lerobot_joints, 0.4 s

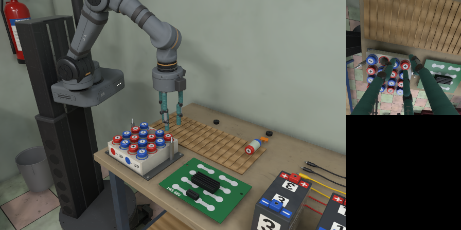R joints 59 -60 25 102 -13 61 39, 505 -118 111, 2 4 -100, 84 55 4, 47. Torso joints 751. Base. Camera 816 -867 563, -33 82 -46, 93 37 0
{"j1.pos": 59.1, "j2.pos": -59.7, "j3.pos": 25.1, "j4.pos": 101.8, "j5.pos": -13.3, "j6.pos": 61.0, "j7.pos": 39.2, "grip.pos": 37, "t1.pos": 750.8, "forward.pos": 0.0, "left.pos": 0.0, "turn_left.pos": 0.0}

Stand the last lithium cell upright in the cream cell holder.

{"j1.pos": 55.5, "j2.pos": -50.5, "j3.pos": 35.9, "j4.pos": 83.8, "j5.pos": 0.6, "j6.pos": 64.6, "j7.pos": 12.2, "grip.pos": 37, "t1.pos": 750.8, "forward.pos": 0.0, "left.pos": 0.1, "turn_left.pos": 0.0}
